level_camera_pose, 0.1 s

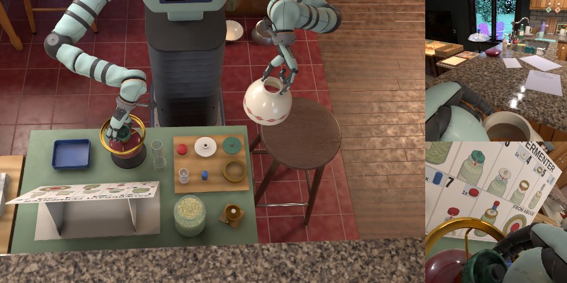R -251 1267 674, 0 100 0, -65 0 -76, 51, tips 13 7 105, 18 70 106, 3 70 105. L 215 966 674, -47 70 -54, -75 0 66, 33, tips 13 -7 105, 12 -69 105, 5 -38 52. Base. Camera 1432, 4 89 45, 100 -4 0
R437817418500600500435500424051t500500500i500500500m500500500 L554742418453570446425500566033t500500500i500500500m500500500 B500500500

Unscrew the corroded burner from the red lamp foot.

R437817419500600500435500424033t502533493i499480497m500488498 L554741419453570446425500566018t502471494i504529493
